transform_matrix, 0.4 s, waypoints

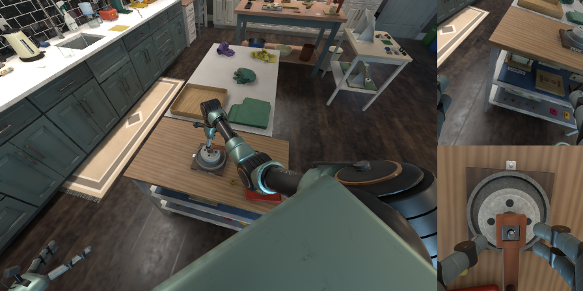R 612 -271 166, 7 2 -100, 78 -63 4, 49, tips 0 -34 145, 12 33 147, -12 33 147. L 432 367 179, 65 -57 -50, -56 -81 18, 126, tips 0 75 145, 12 -74 147, -12 -74 147. Base. Head -30 52. Camera 119 -36 841, 53 -31 -79, -50 -87 0
right matrix: 0.623 0.779 0.071 0.612 0.780 -0.625 0.023 -0.271 0.062 0.041 -0.997 0.166; gripper: 0.049; thumb: 0.000 -0.034 0.145; index: 0.012 0.033 0.147; middle: -0.012 0.033 0.147
left matrix: 0.505 -0.564 0.653 0.432 -0.162 -0.805 -0.570 0.367 0.848 0.182 -0.498 0.179; gripper: 0.126; thumb: 0.000 0.075 0.145; index: 0.012 -0.074 0.147; middle: -0.012 -0.074 0.147
base: 0.000 0.000 0.000
head: -0.524 0.908

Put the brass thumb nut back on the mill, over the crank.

right matrix: 0.003 0.979 0.206 0.564 1.000 -0.004 0.003 -0.280 0.003 0.206 -0.979 0.182; gripper: 0.050; thumb: 0.000 -0.033 0.145; index: 0.012 0.034 0.147; middle: -0.012 0.034 0.147
left matrix: 0.503 -0.565 0.654 0.431 -0.163 -0.805 -0.570 0.367 0.849 0.181 -0.497 0.179
